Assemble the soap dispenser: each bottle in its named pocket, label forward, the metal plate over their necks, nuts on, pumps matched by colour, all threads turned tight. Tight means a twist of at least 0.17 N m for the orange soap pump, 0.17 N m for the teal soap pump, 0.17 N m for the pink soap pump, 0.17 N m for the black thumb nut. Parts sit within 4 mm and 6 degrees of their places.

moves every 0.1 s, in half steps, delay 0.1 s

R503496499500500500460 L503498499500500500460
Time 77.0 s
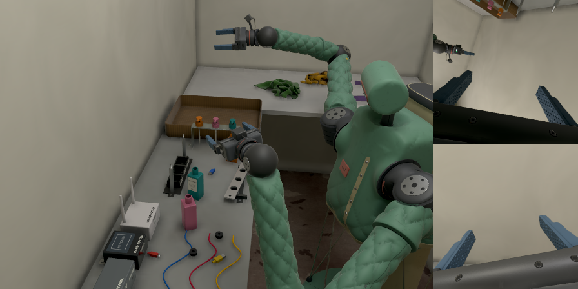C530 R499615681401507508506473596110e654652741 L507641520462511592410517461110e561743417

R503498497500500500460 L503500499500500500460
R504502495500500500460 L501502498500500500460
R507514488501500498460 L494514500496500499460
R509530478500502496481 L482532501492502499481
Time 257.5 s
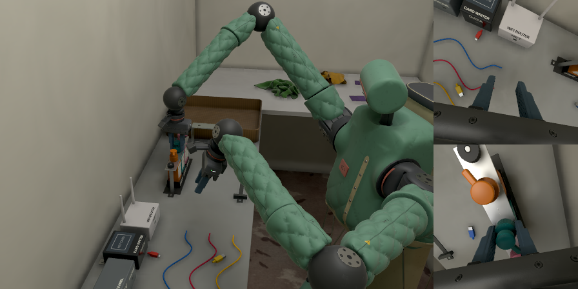C530 R462703600500600500405500530032e548589673 L485686512458591505499493600037e564657398

hold
R503498497500514500500e481516499
R503498499500528500500e478526511
R503498499500534500500e477530515
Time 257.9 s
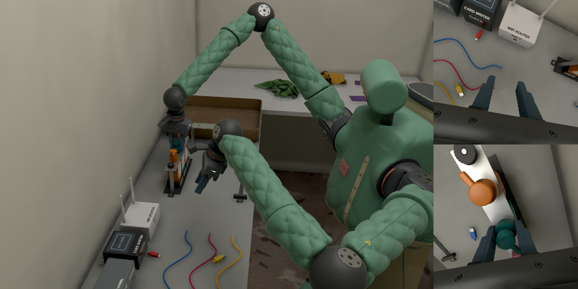C530 R462703600500600500407500537032e548589674 L485686512458591506499493600037e564657398

R503498499500530500500e478528513
R503498499500520500500
hold
hold
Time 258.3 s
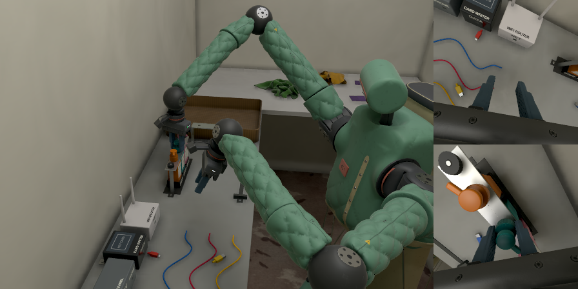C530 R462703600500600500415500553032e547593678 L485686512458591505499493600037e564657398

hold
hold
R503498499500500500510
hold
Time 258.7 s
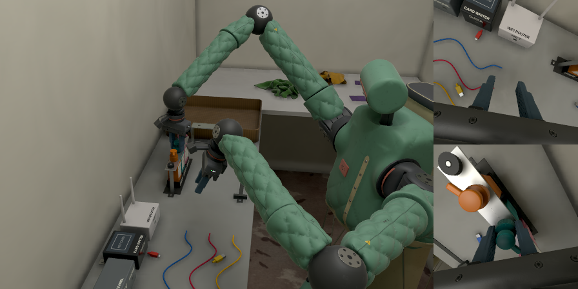C530 R462703600500600500415500553032e547593678 L485686512458591506499493600037e564657398

hold
hold
R503490499500486500500
R503478499500464500500
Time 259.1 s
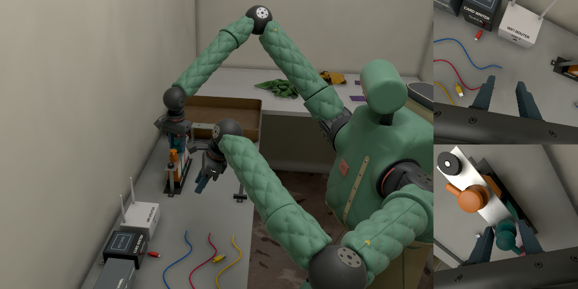C530 R462703600500600500415500552042e547593678 L485686512458591506499493600037e564657398

R503466499500438500500
R503456499500410500500
R503456499500392500500
R503462499500388500500
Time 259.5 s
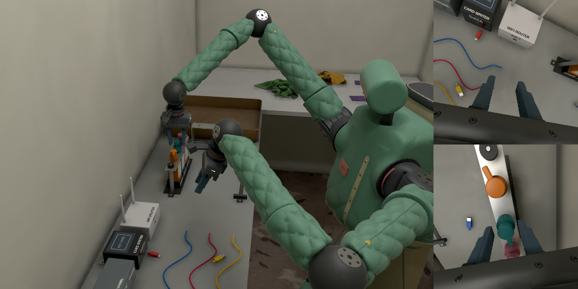C530 R462696600500600500400500501042e547598684 L485686512458591506499493600037e564657398

R503474499500388500500
R503488499500390500500
R503496497500388500500e470552520
R503498499500386500500
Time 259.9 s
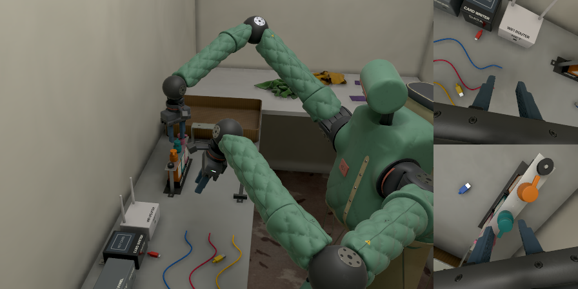C530 R462692600500600500424500435042e545607692 L485686512458591506499493600037e564657398

R503498499500386500500
R503496497500386500500
R503496497500388500500e476540506
R503496499500388500500
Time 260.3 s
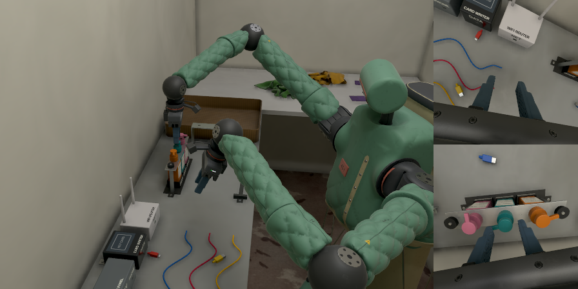C530 R462692600500600500509500400042e542616696 L485686512458591506499493600037e564657398

R502498501500388500500
R503498499500388500500e478534502
R503504497500386500500
R503518499500386500500
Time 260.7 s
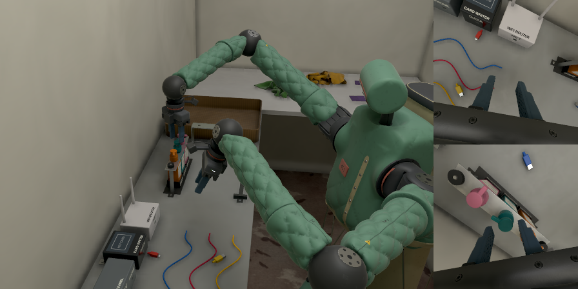C530 R462693600500600499580500440042e540623699 L485686512458591506499493600037e564657398

R503532499500388500500e476540501
R503542499500388500500e474544500
R503538499499398502500e477538499
R503526499499420502500e482526497
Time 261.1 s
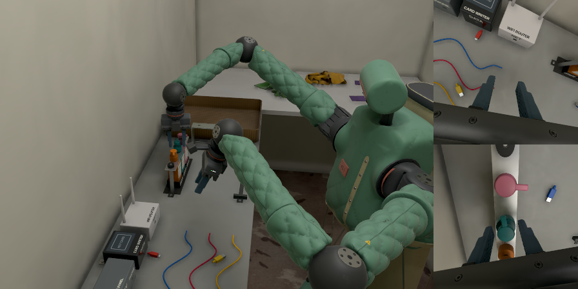C530 R462700600501600500598499518042e537631701 L485686512458591506499493600037e564657398

R503512499499450502500e485516494
R503504497500478500500
R503496497502496501485
hold
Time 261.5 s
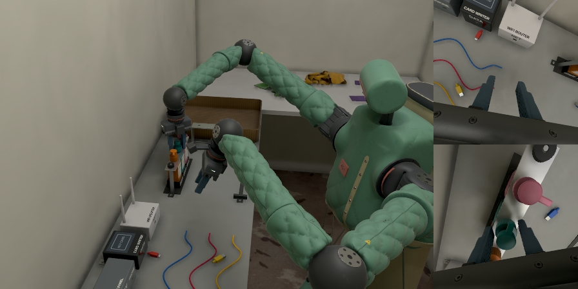C530 R462704600500600500588500547042e536635702 L485686512458591506499493600037e564657398

R503496499500500500500
hold
R503496499500512500500
R503496499500536500494
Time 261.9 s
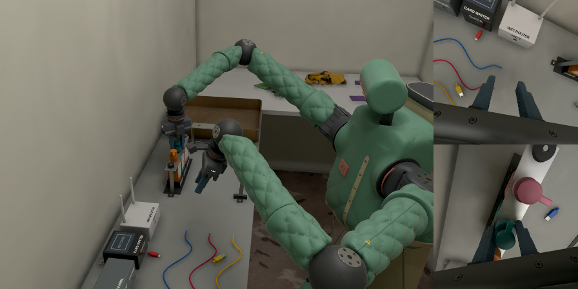C530 R462703600500600500588500547032e535634702 L485686512458591506499493600037e564657398

R503496499500564500500
R503496499500590500500e493488486
R503496499500608500500
R503498499500614500500
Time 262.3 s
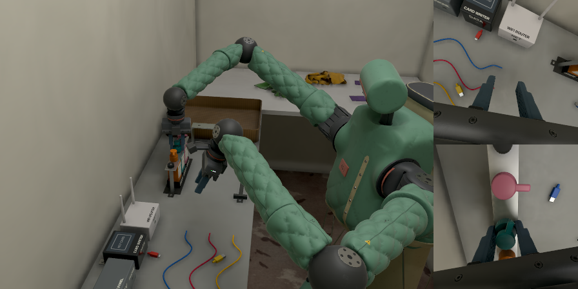C530 R462704600500600500600500495032e536632702 L485686512458591506499493600037e564657398

R503496499500612500500e495480481
R503496499500614500500
R503498499500614500500
R503496497500614500500e495476481
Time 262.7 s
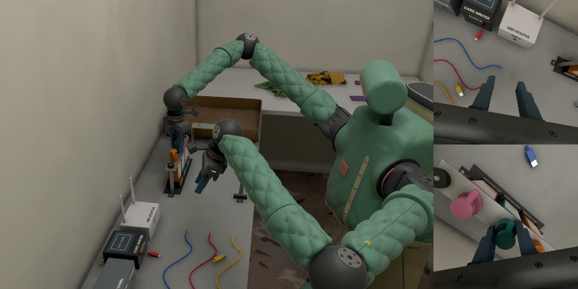C530 R462704600500600500563500422032e538627700 L485686512458591506499493600037e564657398

R503496497498612499500
R503496499498612499500
R503496499498614499500
R503496497500612500500e495474474
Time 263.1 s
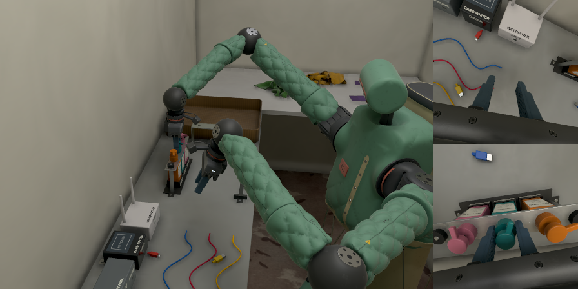C530 R462704600500600500484500401032e539620697 L485686512458591506499493600037e564657398

R503496497500614500500
R503498499499614502500
R503496499499612502500
R503496499500612500500
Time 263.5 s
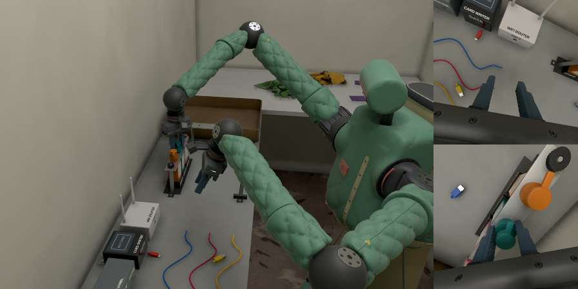C530 R462704600500600500422500437032e541612693 L485686512458591506499493600037e564657398

R503498497500610500500e497466464
R503498497499612502500
R503498499499600502500
R503496499500580500500
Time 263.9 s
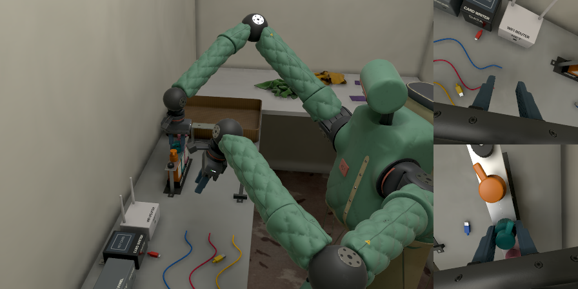C530 R462704600500600500403500524032e543603686 L485686512458591506499493600037e564657398

R503496499500550500500
R501496498499524502500
hold
hold
